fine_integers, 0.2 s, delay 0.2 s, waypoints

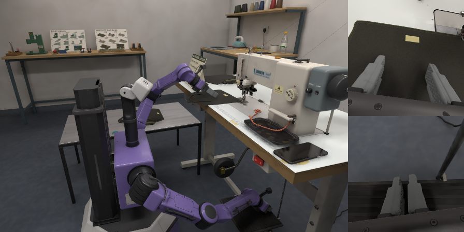R 769 -165 160, 73 12 -67, 16 -99 0, 13. L 521 137 780, 80 -1 -60, -1 -100 0, 70. Base. Camera 22 -959 1127, 22 90 -38, 97 -25 -1
76935,-16548,16042,-28023,-2317,-12458,1290,52051,13652,78014,28074,-134,13979,7000,0,0,0

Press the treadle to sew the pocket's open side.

76941,-16545,14834,-28123,-2152,-12416,1293,52170,13634,77517,28258,-26,13834,7000,9,0,-3
